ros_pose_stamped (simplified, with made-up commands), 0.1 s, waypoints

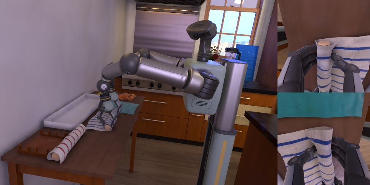R 569 -113 33, -20 0 -98, -98 0 20, 35, tips 0 -27 145, 23 24 147, 0 26 147, -23 27 147. L 556 73 32, -17 0 -98, 98 -1 -17, 34, tips 0 27 145, 23 -25 147, 0 -24 146, -23 -22 146. Base. Camera 268 1153 545, 11 -96 -27, -99 -13 8
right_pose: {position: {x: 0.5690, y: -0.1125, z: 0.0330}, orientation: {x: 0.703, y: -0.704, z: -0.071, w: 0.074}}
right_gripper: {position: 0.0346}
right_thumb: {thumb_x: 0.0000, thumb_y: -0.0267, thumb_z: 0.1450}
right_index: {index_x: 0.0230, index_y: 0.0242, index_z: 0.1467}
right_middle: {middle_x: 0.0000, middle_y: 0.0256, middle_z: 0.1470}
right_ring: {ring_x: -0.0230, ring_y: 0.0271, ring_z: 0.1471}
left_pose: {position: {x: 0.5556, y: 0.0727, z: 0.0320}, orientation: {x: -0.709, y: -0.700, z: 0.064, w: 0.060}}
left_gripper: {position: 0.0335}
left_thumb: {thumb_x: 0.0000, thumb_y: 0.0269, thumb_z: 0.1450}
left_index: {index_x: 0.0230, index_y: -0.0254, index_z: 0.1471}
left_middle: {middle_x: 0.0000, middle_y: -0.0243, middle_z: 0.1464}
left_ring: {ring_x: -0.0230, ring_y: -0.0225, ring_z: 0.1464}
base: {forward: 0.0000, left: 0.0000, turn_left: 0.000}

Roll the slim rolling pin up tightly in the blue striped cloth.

right_pose: {position: {x: 0.5753, y: -0.1131, z: 0.0302}, orientation: {x: 0.695, y: -0.699, z: -0.118, w: 0.121}}
right_gripper: {position: 0.0202}
right_thumb: {thumb_x: 0.0000, thumb_y: -0.0090, thumb_z: 0.1392}
right_index: {index_x: 0.0230, index_y: 0.0150, index_z: 0.1445}
right_middle: {middle_x: 0.0000, middle_y: 0.0154, middle_z: 0.1446}
right_ring: {ring_x: -0.0230, ring_y: 0.0153, ring_z: 0.1441}
left_pose: {position: {x: 0.5600, y: 0.0739, z: 0.0271}, orientation: {x: -0.703, y: -0.692, z: 0.117, w: 0.117}}
left_gripper: {position: 0.0192}
left_thumb: {thumb_x: 0.0000, thumb_y: 0.0087, thumb_z: 0.1393}
left_index: {index_x: 0.0230, index_y: -0.0161, index_z: 0.1446}
left_middle: {middle_x: 0.0000, middle_y: -0.0154, middle_z: 0.1445}
left_ring: {ring_x: -0.0230, ring_y: -0.0154, ring_z: 0.1444}
base: {forward: 0.0002, left: 0.0003, turn_left: 0.001}
